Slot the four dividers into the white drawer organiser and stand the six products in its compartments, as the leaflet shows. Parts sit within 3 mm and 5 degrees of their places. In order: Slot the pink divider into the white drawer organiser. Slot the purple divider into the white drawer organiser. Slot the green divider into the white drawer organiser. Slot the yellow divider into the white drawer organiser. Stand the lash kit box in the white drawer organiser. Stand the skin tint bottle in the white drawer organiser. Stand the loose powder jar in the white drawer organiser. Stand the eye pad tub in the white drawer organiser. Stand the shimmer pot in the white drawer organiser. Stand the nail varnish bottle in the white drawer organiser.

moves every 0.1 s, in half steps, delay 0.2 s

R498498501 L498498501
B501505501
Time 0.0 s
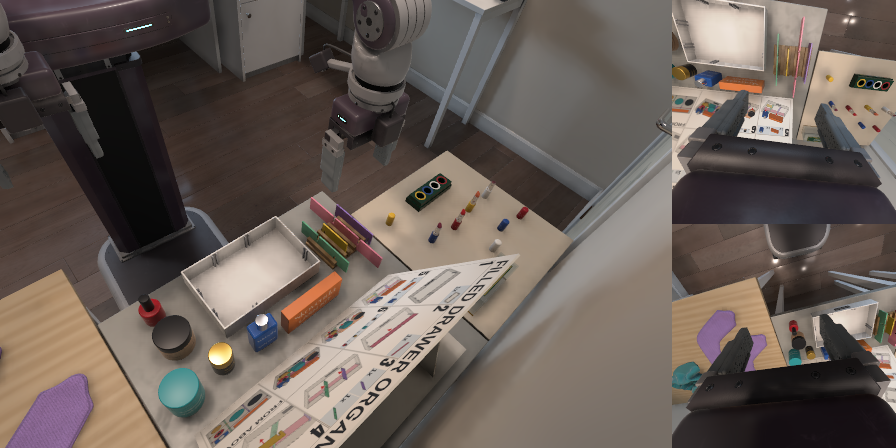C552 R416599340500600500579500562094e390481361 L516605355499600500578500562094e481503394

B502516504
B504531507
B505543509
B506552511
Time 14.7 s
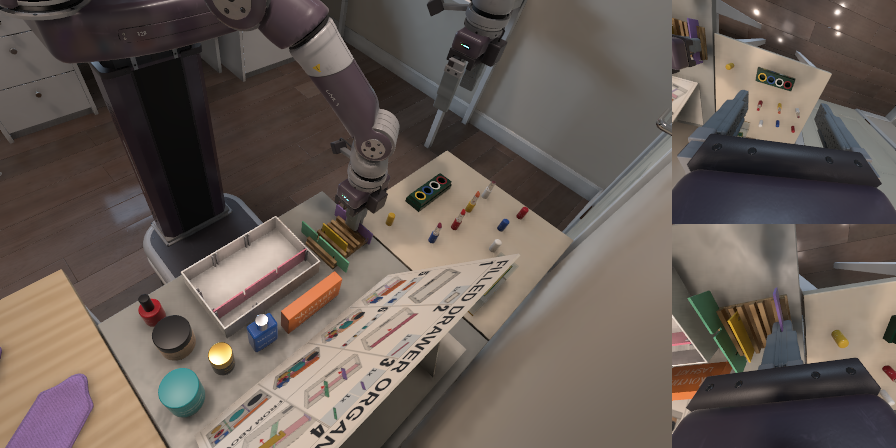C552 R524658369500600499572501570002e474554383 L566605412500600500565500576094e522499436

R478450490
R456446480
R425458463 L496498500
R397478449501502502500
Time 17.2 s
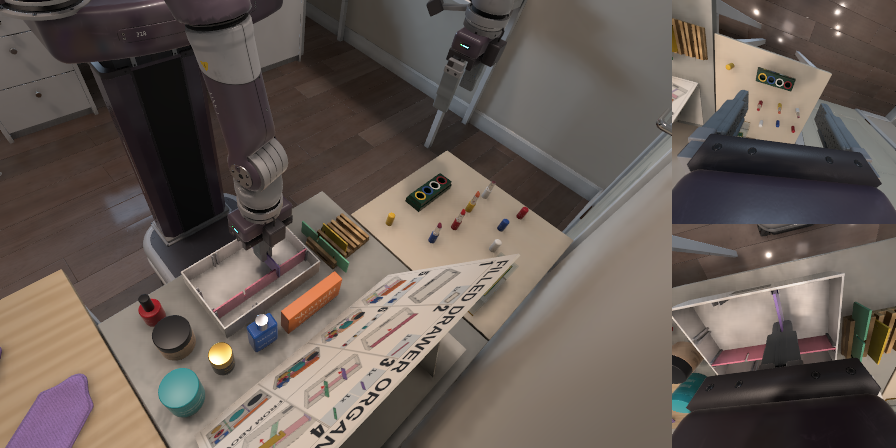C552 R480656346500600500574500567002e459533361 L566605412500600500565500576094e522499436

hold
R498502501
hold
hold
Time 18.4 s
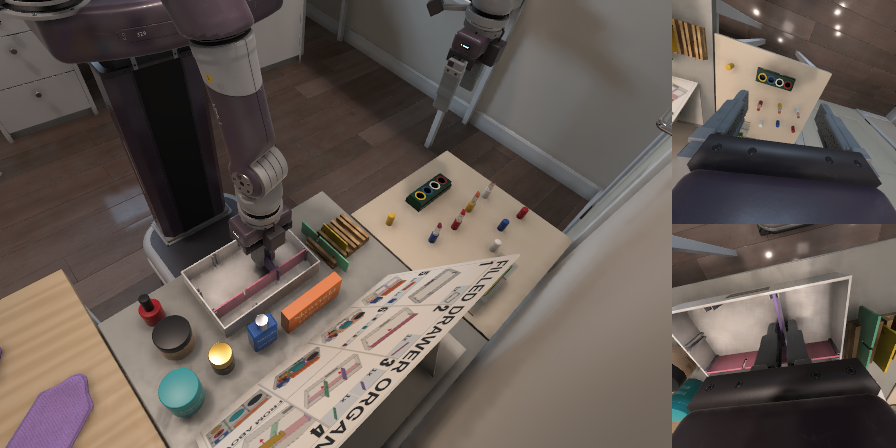C552 R480658346500600500574501567014e460536361 L566605412500600500565500576094e522499436

R548450514500498500500
R578466523500496500500
R593484527500496500503
R593494527502496499500
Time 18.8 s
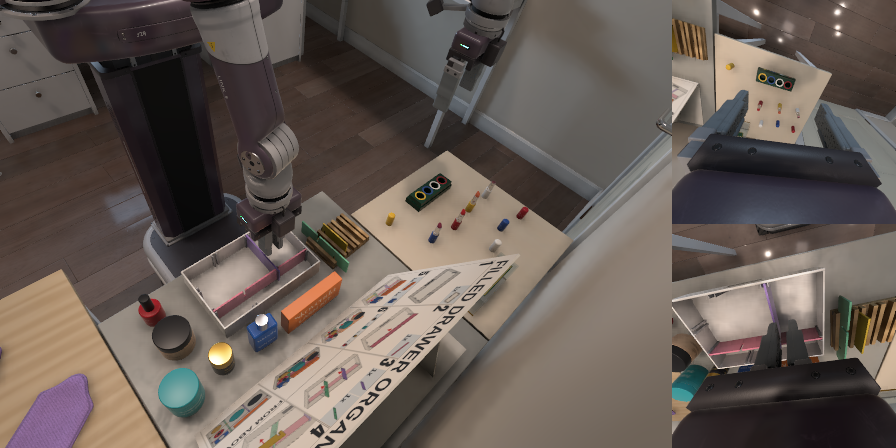C552 R486649347500600499574501567014e461528364 L566605412500600500565500576094e522499436

R578498523501496497500
R549498513
R525498507
R508498503
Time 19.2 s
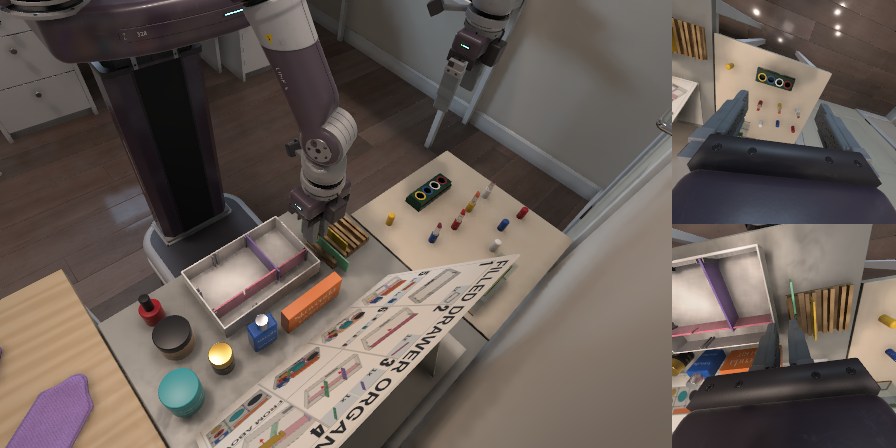C552 R506647353500600499572501570017e467534372 L566605412500600500565500576094e522499436

R501498502500498500500
R498498501
hold
hold
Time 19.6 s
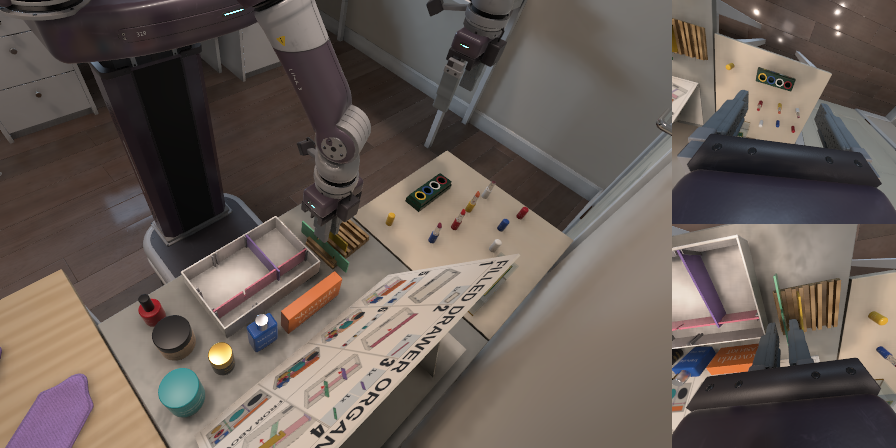C552 R509647354500600499571501570017e468535373 L566605412500600500565500576094e522499436

hold
R495498498
hold
hold
hold
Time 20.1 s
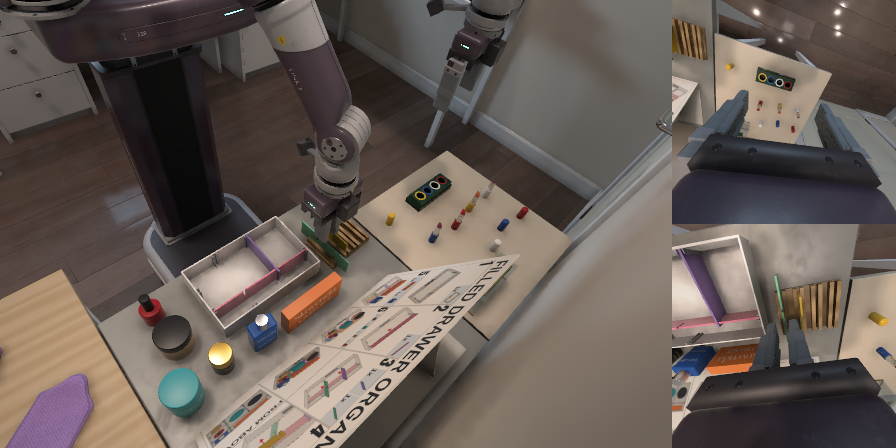C552 R509647354500600499571501570017e468535373 L566605412500600500565500576094e522499436

R498508501
R498520501501502497500
R498534501
R498542501
R500536500
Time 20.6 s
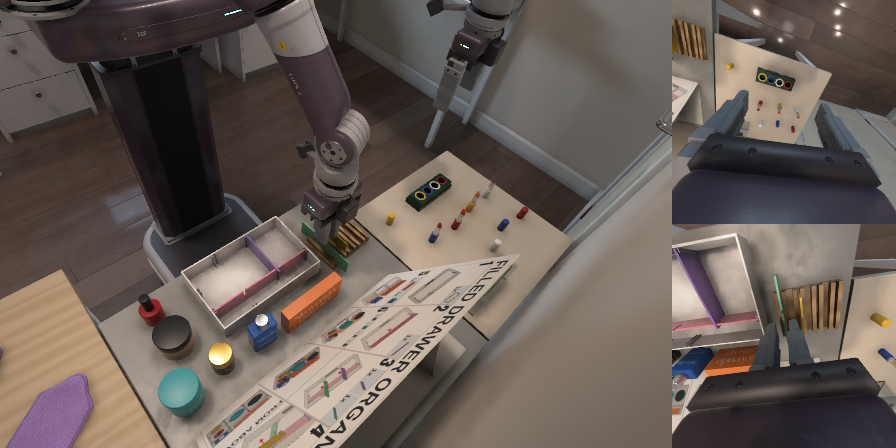C552 R509649354500600500571500570017e468537372 L566605412500600500565500576094e522499436

R498526501
R498512501
R498502501499500498483
hold
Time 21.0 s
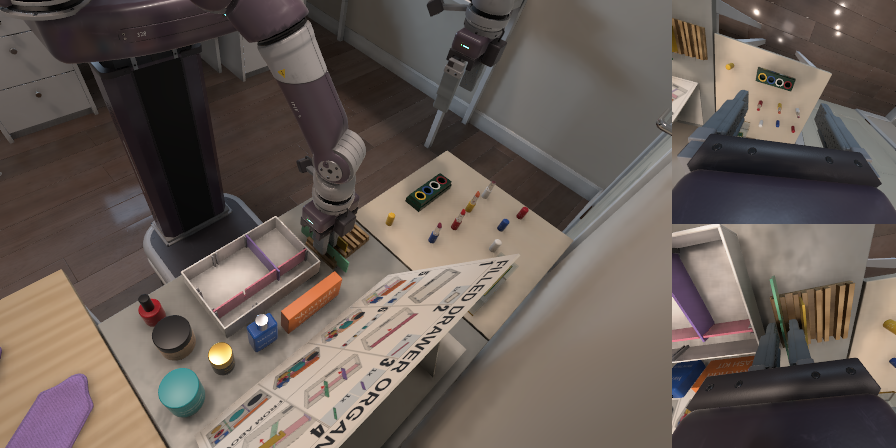C552 R509657354500600500572500570017e469545372 L566605412500600500565500576094e522499436

R496498500500500500500
hold
hold
hold
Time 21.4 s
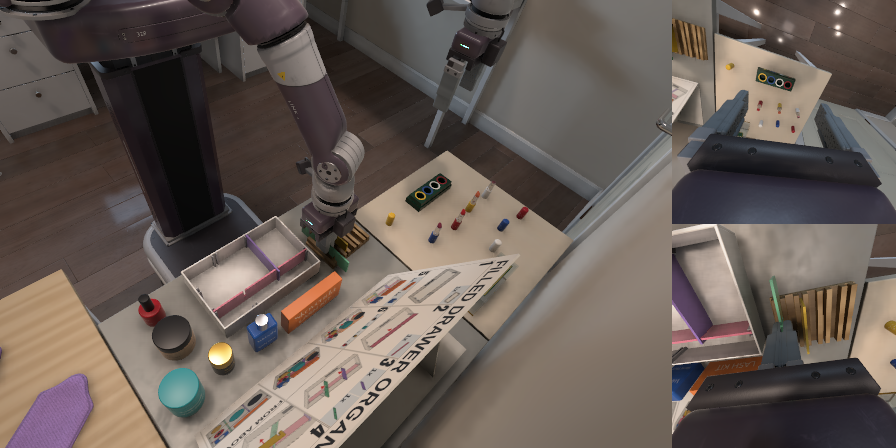C552 R509658354501600500572500570002e469545372 L566605412500600500565500576094e522499436

R498482501
R496464500
R483444492
R466432482
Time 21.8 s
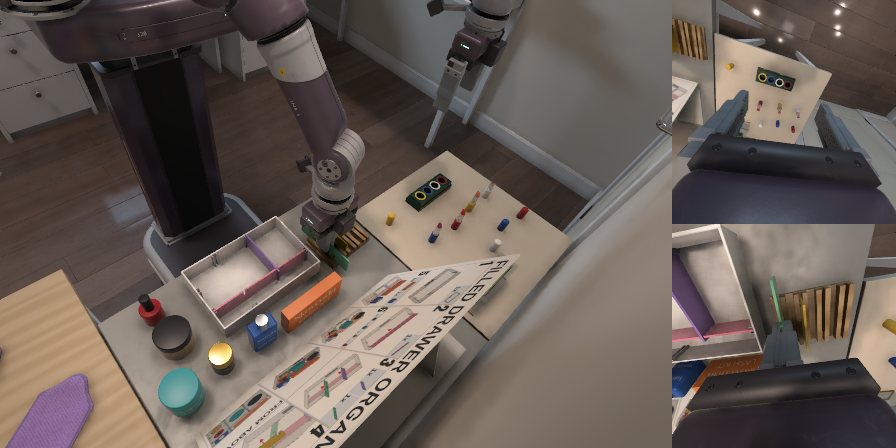C552 R509655354501600500572499570002e469544372 L566605412500600500565500576094e522499436

R437444466501502502500
R409468452
R392486442501504502500
R386496438
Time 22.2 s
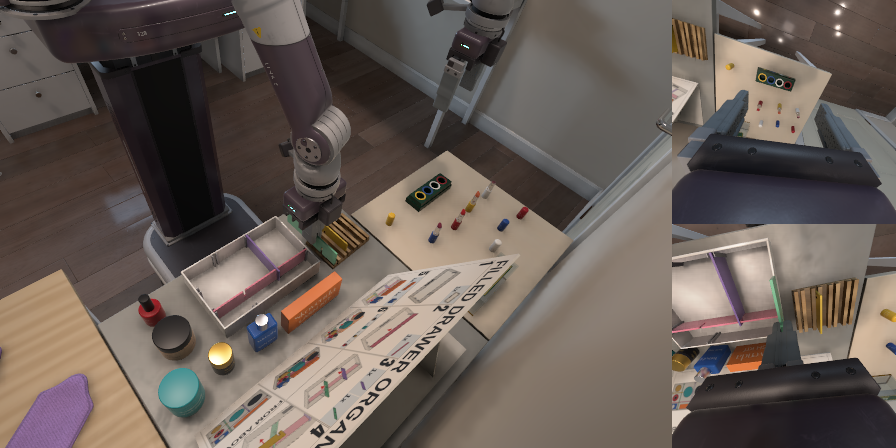C552 R500644348501600500572499569002e465530369 L566605412500600500565500576094e522499436

R392502442498504501500
R404506450498504501500
R433512466
R461516480
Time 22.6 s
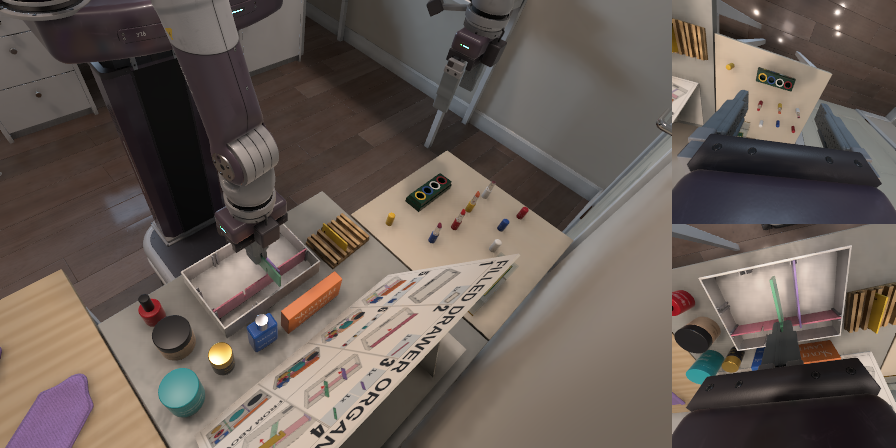C552 R477643336502600500574499567002e454523358 L566605412500600500565500576094e522499436

R481510491
hold
hold
hold
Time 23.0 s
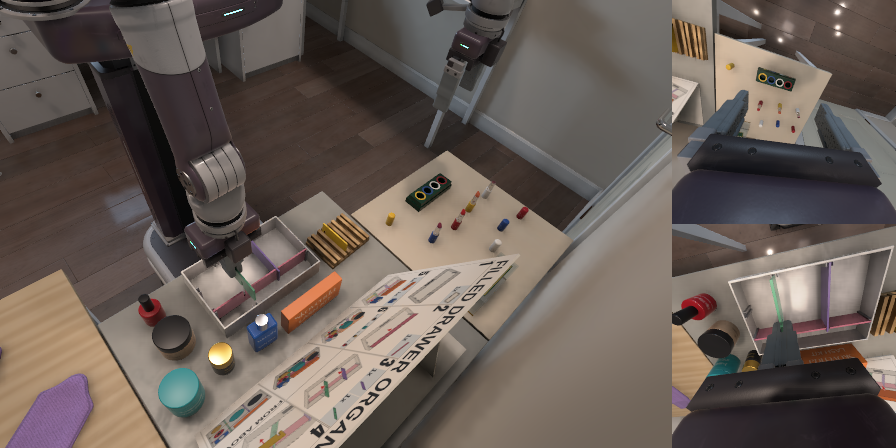C552 R469646332501600500574500567002e449524352 L566605412500600500565500576094e522499436

hold
R498510501
R498520501501500502500
R498524501
R500524500
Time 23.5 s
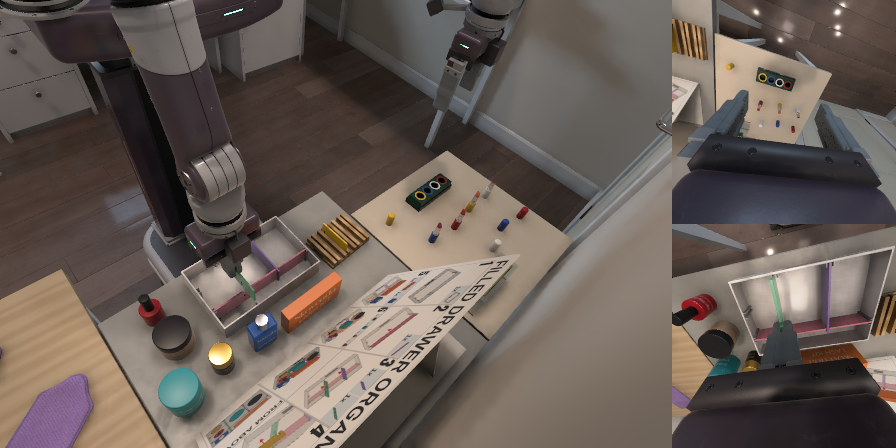C552 R469647332501600500574500567002e449525352 L566605412500600500565500576094e522499436

R500526500
R498528501
R496526502
R498522501
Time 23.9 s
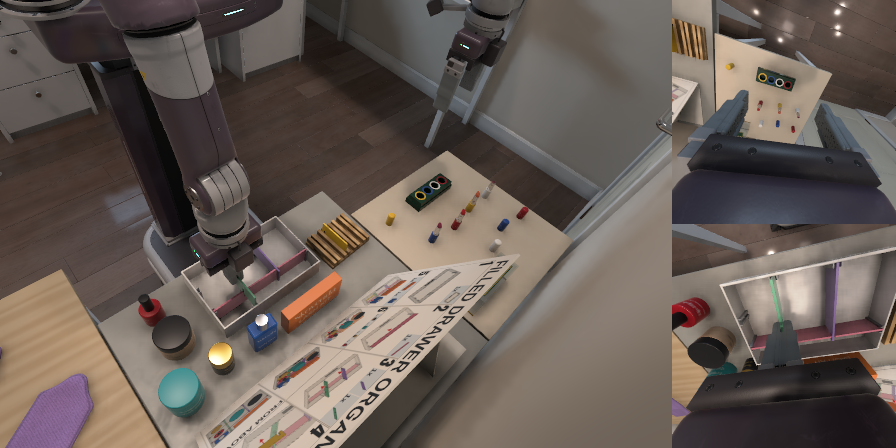C552 R470653332500600500574500567002e451531351 L566605412500600500565500576094e522499436

R498518501
R498512501
hold
hold
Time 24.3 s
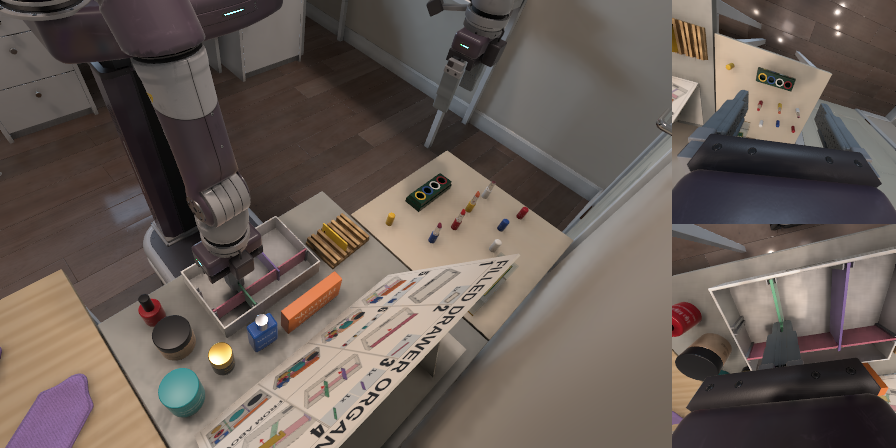C552 R469658332500600500574500567002e451536351 L566605412500600500565500576094e522499436

hold
R498504501500500500512
hold
hold
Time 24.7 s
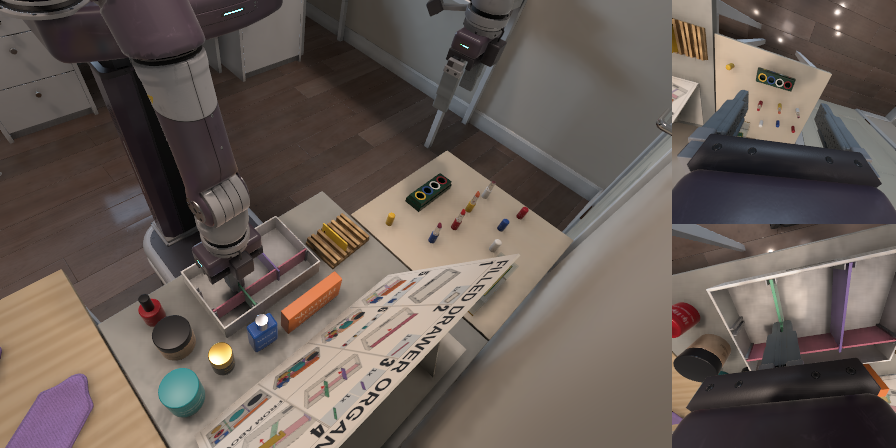C552 R469659332500600499574500567002e451536351 L566605412500600500565500576094e522500436

hold
R496490502
R496478502
R504464505
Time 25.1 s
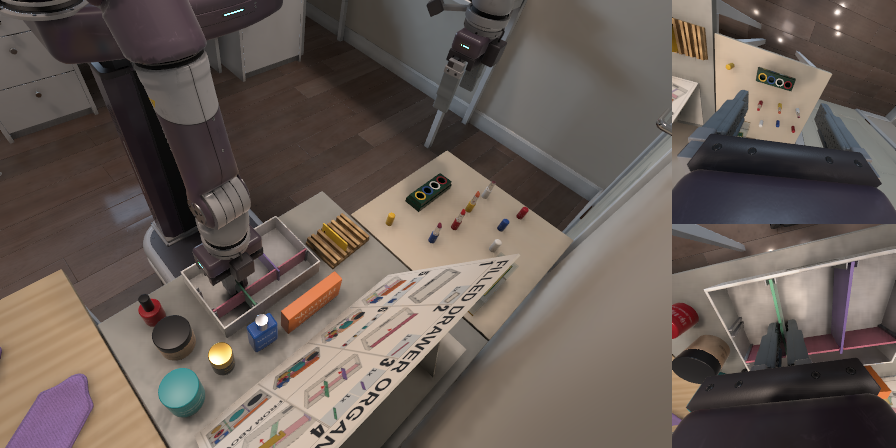C552 R469659332500600499574500567014e451537351 L566605411500600500565500576094e522499436

R517450510
R536450523
R562464538
R583480551
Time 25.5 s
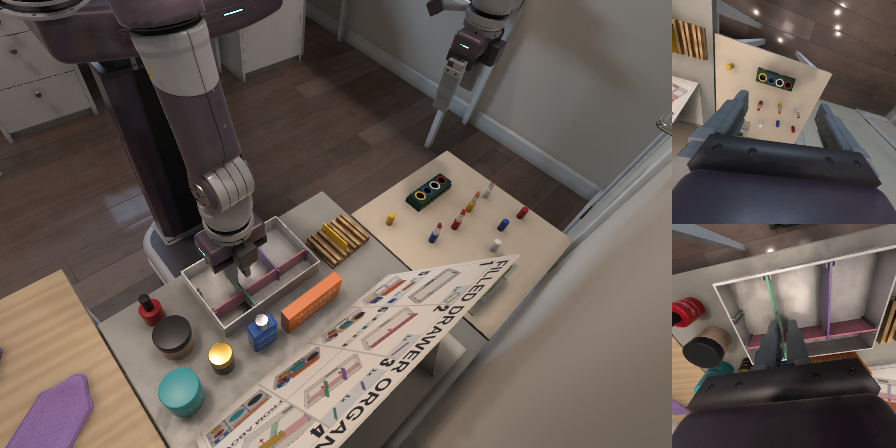C552 R472651333501600499574500567014e451530353 L566605412500600500565500576094e522499436

R594492555502498499500
R596498556502496499500
R597498558
R589498555
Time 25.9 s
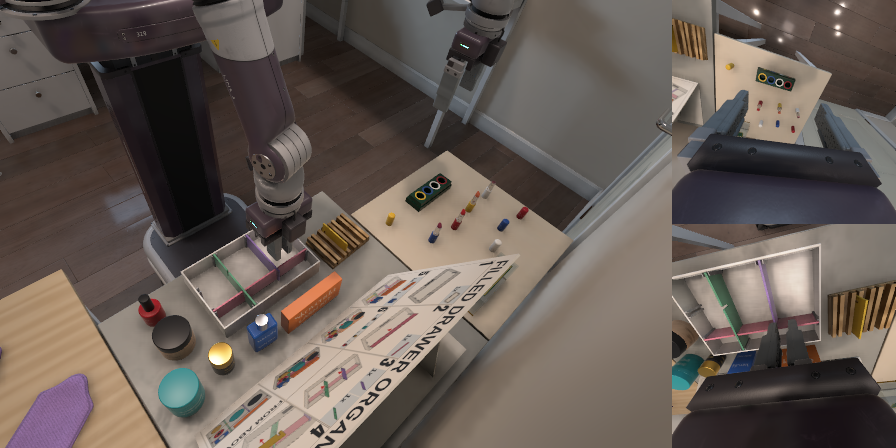C552 R491647344500600499574500568014e460529363 L566605412500600500565500576094e522499436

R581498550501498497500
R565500539501496497503
R542500526
R522500515
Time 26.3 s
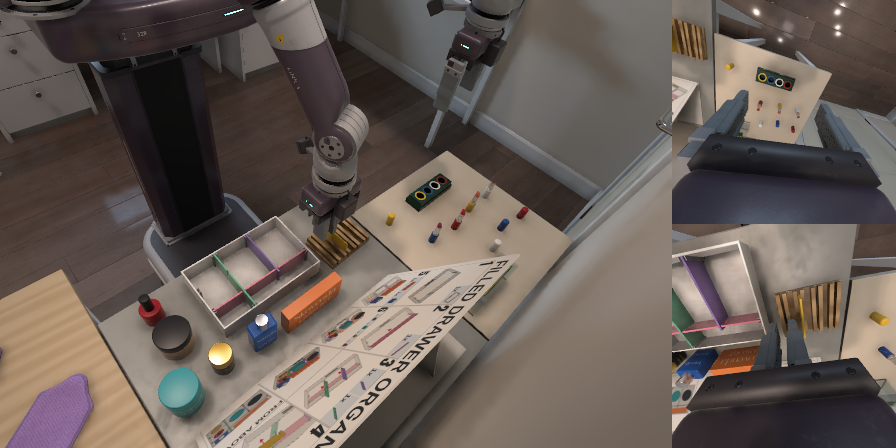C552 R510647356500600499572501569014e468535373 L566605412500600500565500576094e522499436

hold
R500498500
R497498499500500500500
hold
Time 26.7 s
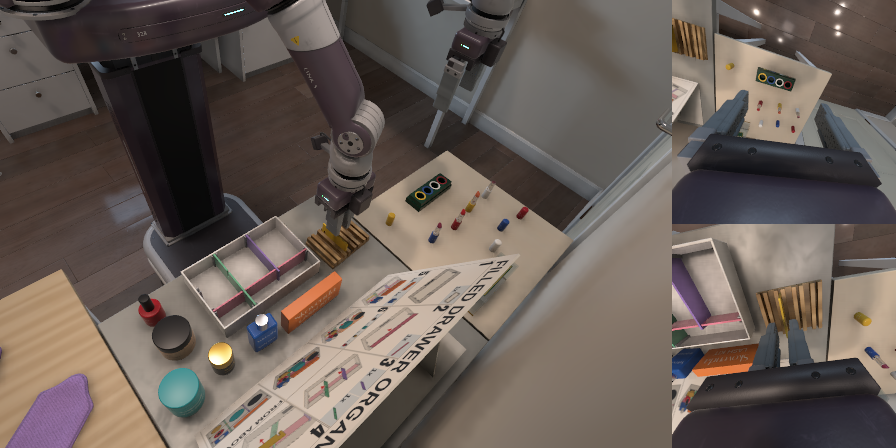C552 R515647358500600500572500569017e470538376 L566605412500600500565500576094e522499436

R498498501
hold
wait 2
R497508499
R497520499
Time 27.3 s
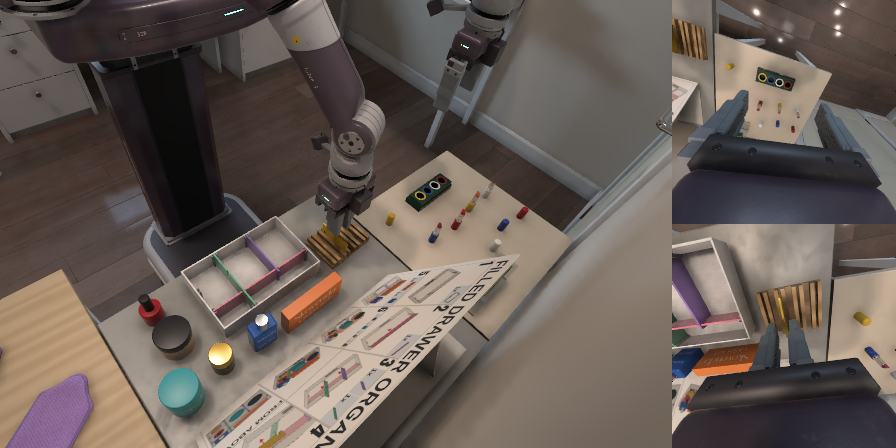C552 R515647358500600500572500569017e470538376 L566605412500600500565500576094e522499436

R498534501499500498500
R498540501
R496536502
R497524499
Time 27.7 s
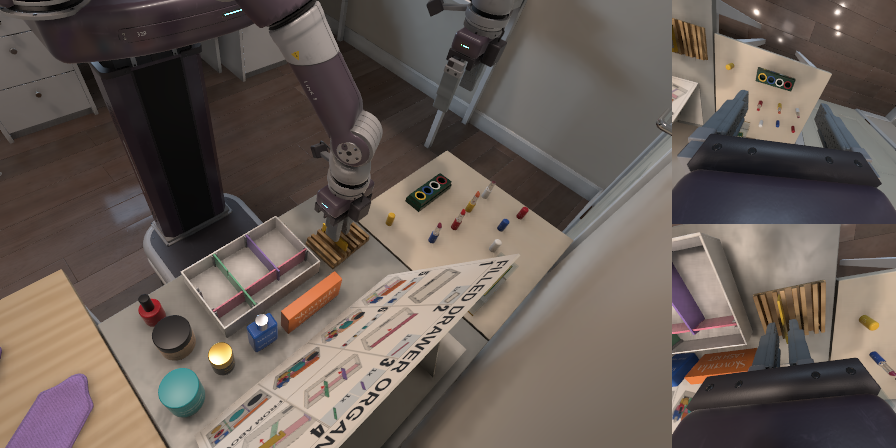C552 R515653358500600499572500569017e471543376 L566605412500600500565500576094e522499436

R497512499
R498502501499498498483
hold
R496498502500500500500
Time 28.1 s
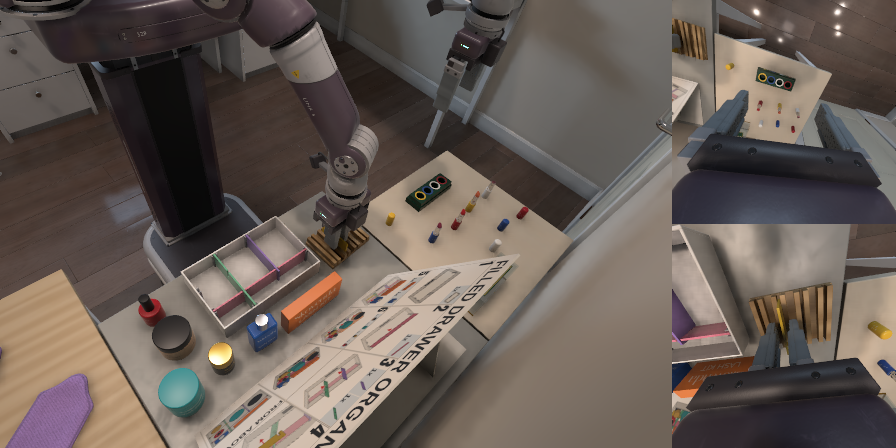C552 R515658358501600499572500570014e471548375 L566605412500600500565500576094e522499436

hold
R497498499
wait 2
R498484501
R496468500
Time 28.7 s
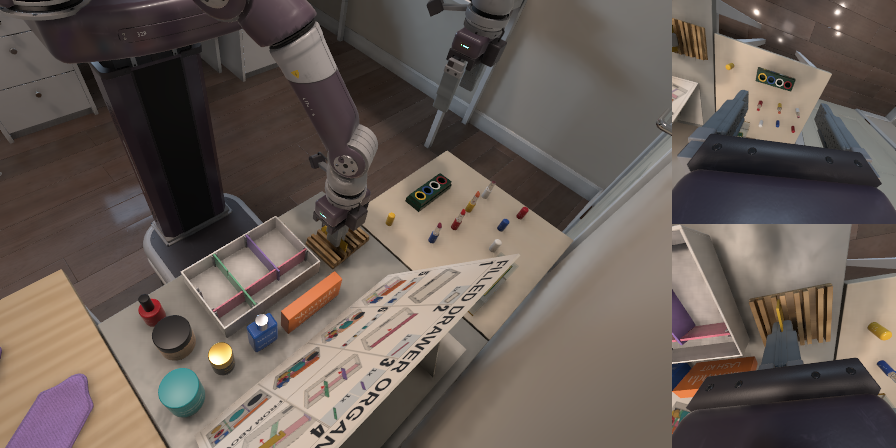C552 R515658358501600499572500570002e471548376 L566605412500600500565500576094e522499436

R481454491500504500500
R462452482500510500500
R439462470500532500500
R420478463501554502500
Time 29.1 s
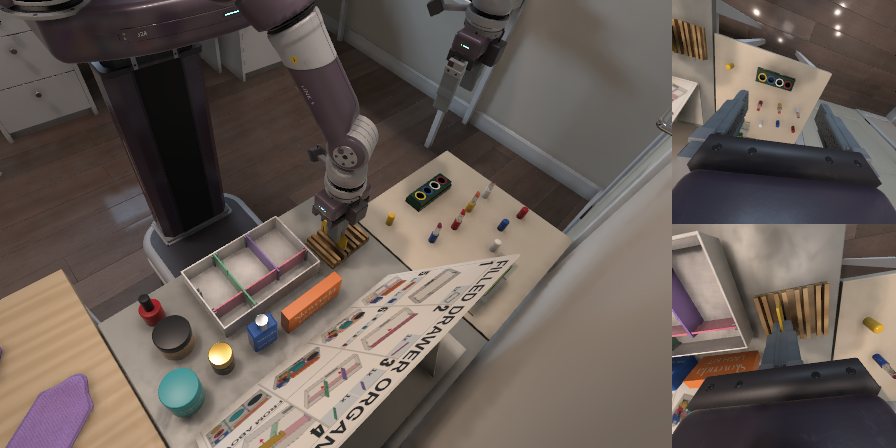C552 R513652357501600499572500569002e470542375 L566605412500600500565500576094e522499436

R420490461503564501500
R425496463501568502500
R430498465501568502500
R434498468500568500500
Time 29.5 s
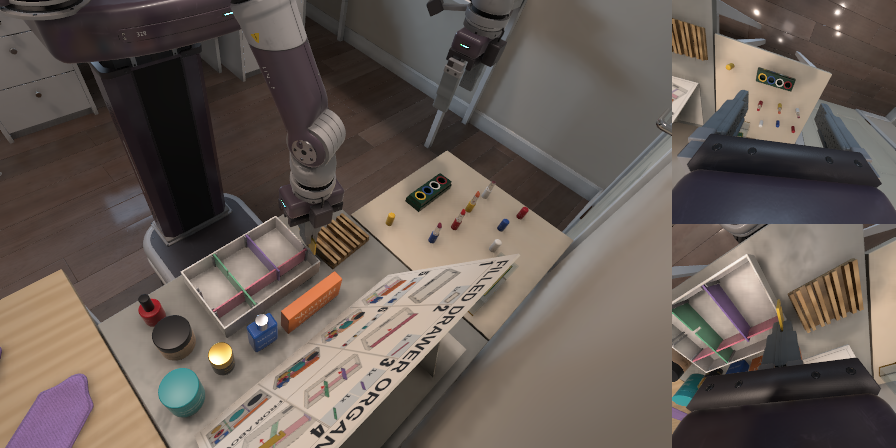C552 R499647350502600500592499540002e464531368 L566605412500600500565500576094e522499436

R434498468500566500500
R434496468501566502500
R434496468501566502500
R433498466500566500500
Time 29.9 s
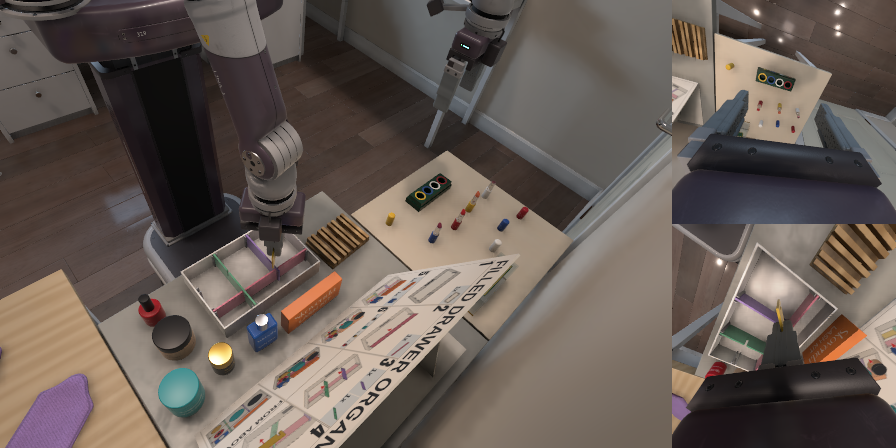C552 R484646342501600499599498489002e457527361 L566605412500600500565500576094e522499436

R428498464500564500500
R428498464500558500500
R442498473499542503500
R462498482499524503500
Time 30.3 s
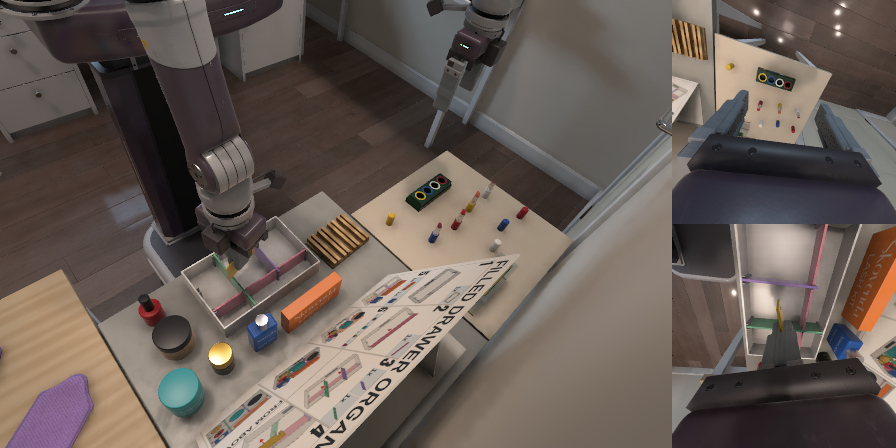C552 R470646335501600500582499443002e449524354 L566605412500600500565500576094e522499436

R482498493500510500500
hold
hold
hold
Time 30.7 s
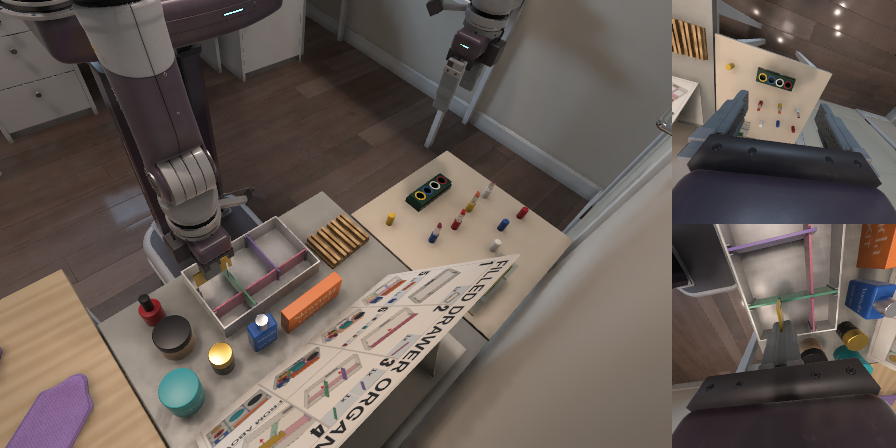C552 R461646330501600500567499426002e444523350 L566605412500600500565500576094e522499436

hold
hold
R501498502
hold
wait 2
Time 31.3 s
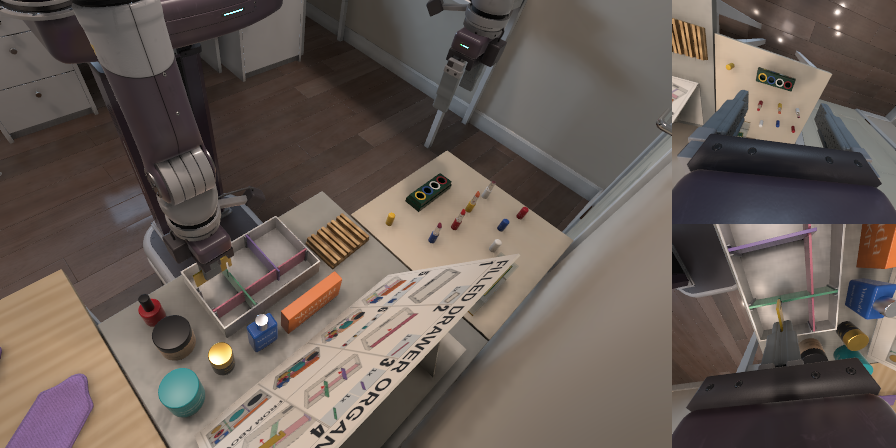C552 R461646330501600500567499426002e444523350 L566605412500600500565500576094e522499436

R496508502498502501500
R494518501499502503500
R496522500
R498524501
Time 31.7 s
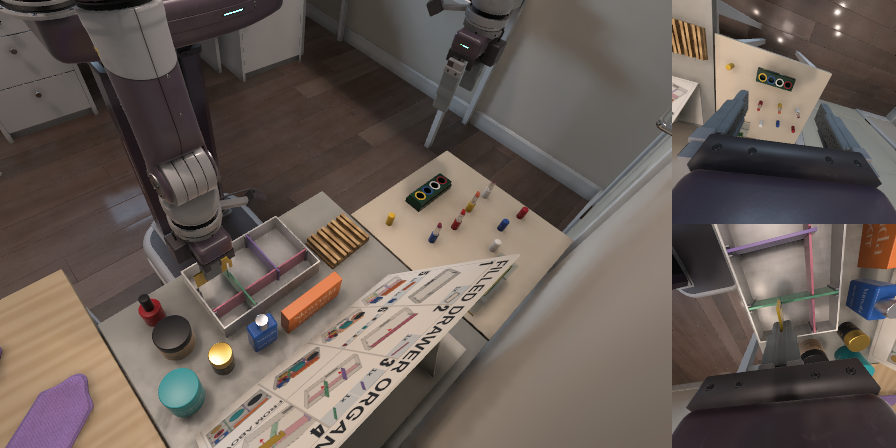C552 R461647330500600499567499425002e445524350 L566605412500600500565500576094e522499436

R498526501
R498530501
R498526501
R498522501
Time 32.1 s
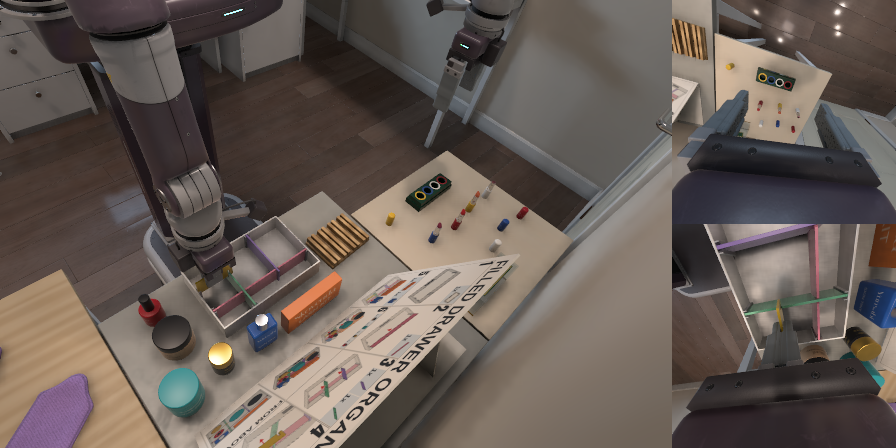C552 R461653330500600499567500425002e446529349 L566605412500600500565500576094e522499436

R498518501
R498512501
hold
R498502501
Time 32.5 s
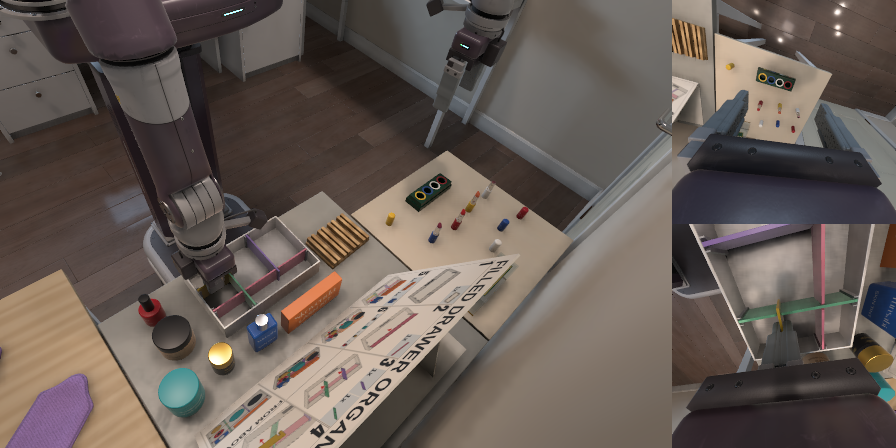C552 R461658330500600499567500425002e447534348 L566605412500600500565500576094e522499436

hold
hold
R498502501500500500512
hold
hold
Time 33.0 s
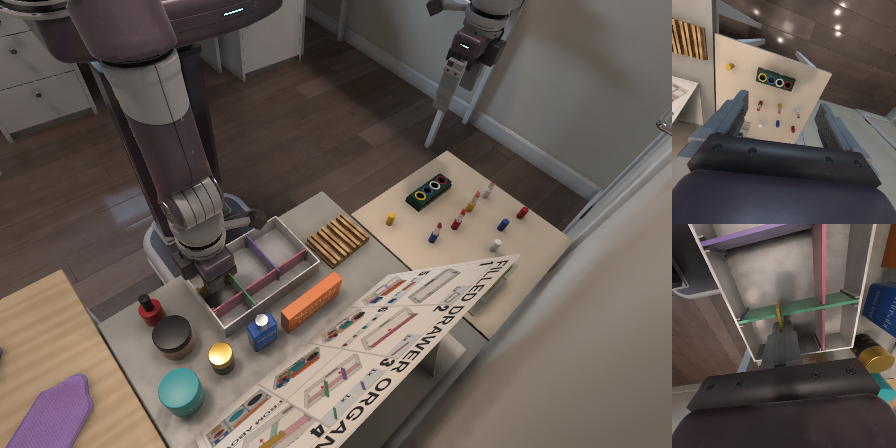C552 R461659330500600499567500425002e447535348 L566605412500600500565500576094e522500436

hold
R498490501
R498478501
R509464500
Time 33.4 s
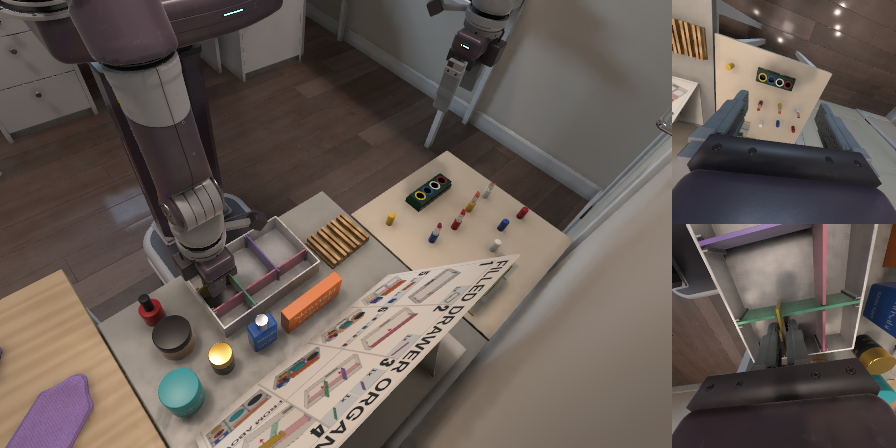C552 R461659330500600499567500425014e447535348 L566605412500600500565500576094e522499436

R527452497
R555452491500500500508
R586462487
R604474483502500499513
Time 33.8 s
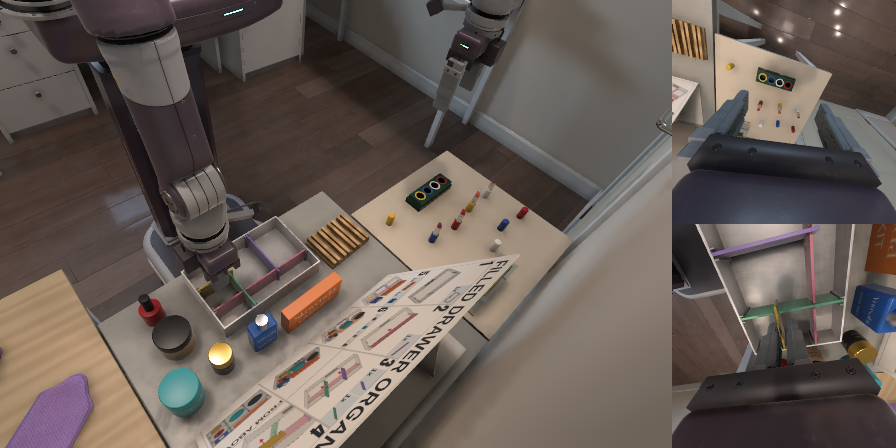C552 R464652330500600499567499425014e447529350 L566605412500600500565500576094e522499436

R612480482
R606484482500500500506
R594484485
R576486489
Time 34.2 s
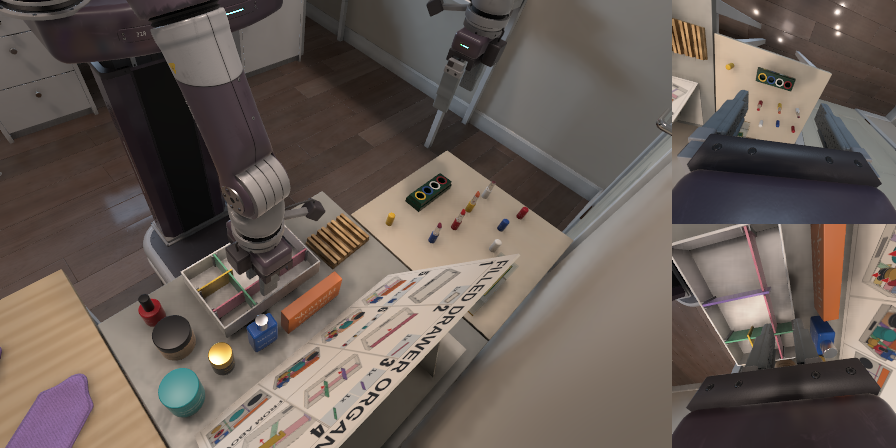C552 R485646326500600499566500425028e455531354 L566605412500600500565500576094e522499436

R550492494
R524496496
hold
R500498500
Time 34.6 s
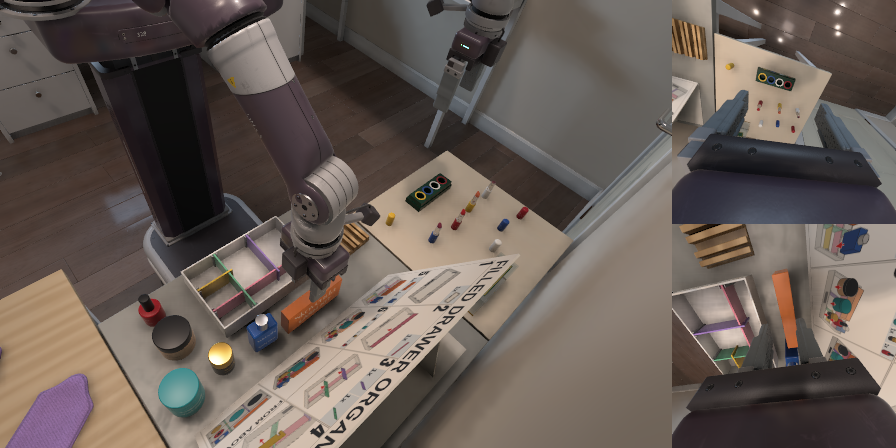C552 R502643324499600499566500425034e461540356 L566605412500600500565500576094e522499436

hold
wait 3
R496498500
hold
R496498500
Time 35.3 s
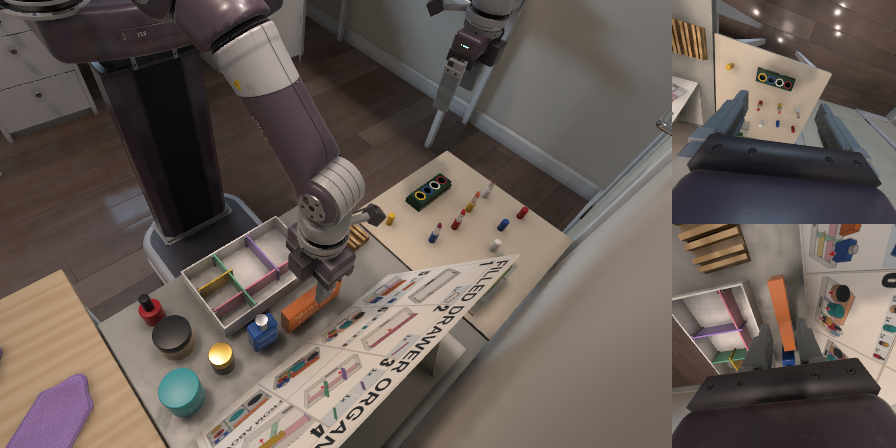C552 R504643323499600499566500425034e461541356 L566605412500600500565500576094e522499436

hold
hold
R498510501
R498522501501498497500
